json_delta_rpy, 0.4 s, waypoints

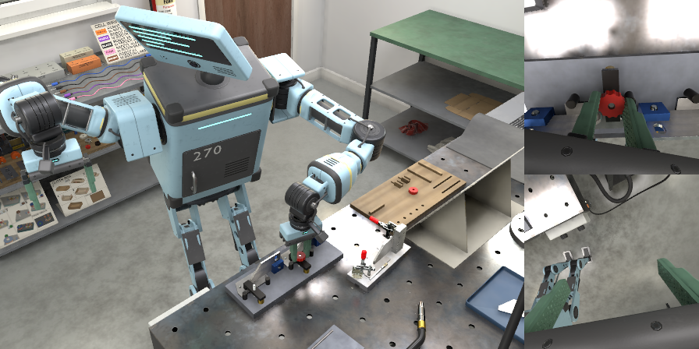R 337 -482 425, 0 0 -100, 0 -100 0, 110. L 455 69 67, 0 0 -100, -8 -100 0, 29. Base. Camera 1329 -505 1125, -71 37 -59, 48 88 -2

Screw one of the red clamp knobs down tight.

{"right": {"position": {"x": 0.0, "y": 0.0, "z": 0.1}}, "left": {"position": {"x": -0.1, "y": -0.1, "z": -0.1}, "rotation": {"roll": 0.1, "pitch": -0.2, "yaw": -50.5}, "grip": 0.00}}
